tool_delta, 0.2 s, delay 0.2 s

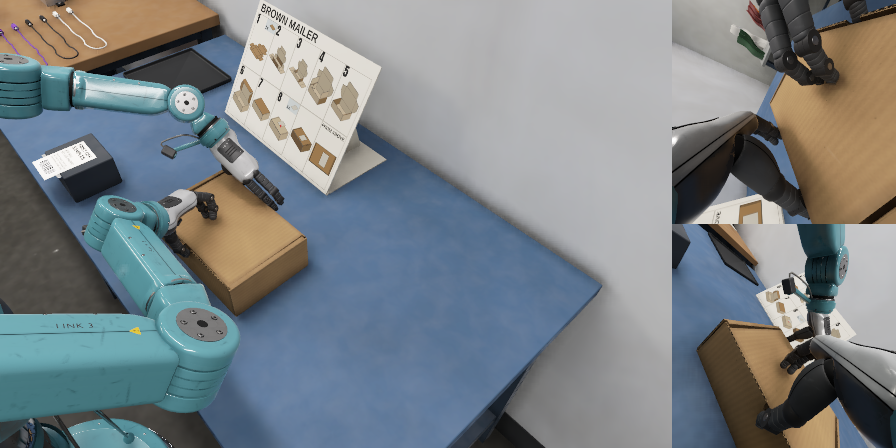R -259 708 636, 20 96 18, 36 -24 90, 71, tips 16 3 124, 21 88 126, 4 89 125. L -157 723 760, 31 93 18, -69 9 72, 95, tips 14 9 124, 21 -102 125, 4 -102 125. Base. Camera 1597, 0 73 68, 100 0 0

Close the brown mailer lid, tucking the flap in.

R502496494500500500490t499503500i500493499m500492500 L502499501500500501485t501490501i501508500m500508500 B500500500
